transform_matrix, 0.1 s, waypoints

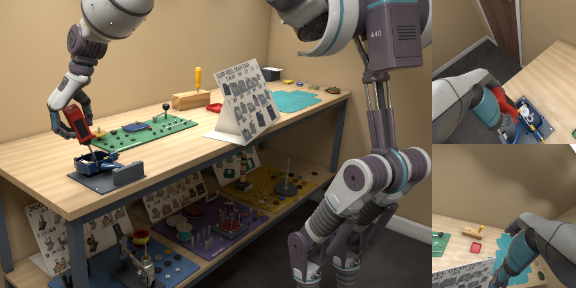R 597 68 567, 0 0 -100, 100 0 0, 119, tips 21 -14 152, 30 130 154, 6 130 155. L 248 850 187, 21 -33 -92, 16 -91 37, 36, tips 21 -29 153, 29 -84 154, 6 -86 154. Base. Camera -923 989 584, 83 -42 -37, -44 -90 3
right matrix: 0.002 1.000 0.002 0.597 1.000 -0.002 0.000 0.068 0.000 0.002 -1.000 0.567; gripper: 0.119; thumb: 0.021 -0.014 0.152; index: 0.030 0.130 0.154; middle: 0.006 0.130 0.155
left matrix: 0.964 0.161 0.210 0.248 0.226 -0.915 -0.334 0.850 0.138 0.370 -0.919 0.187; gripper: 0.036; thumb: 0.021 -0.029 0.153; index: 0.029 -0.084 0.154; middle: 0.006 -0.086 0.154
base: 0.000 0.000 0.000

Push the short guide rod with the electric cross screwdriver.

right matrix: 0.000 1.000 0.001 0.597 1.000 0.000 0.000 0.068 0.000 0.001 -1.000 0.567
left matrix: 0.965 0.162 0.206 0.248 0.226 -0.912 -0.341 0.851 0.132 0.376 -0.917 0.187; gripper: 0.022; thumb: 0.024 -0.063 0.142; index: 0.029 -0.062 0.147; middle: 0.006 -0.072 0.148
base: 0.000 0.000 0.001
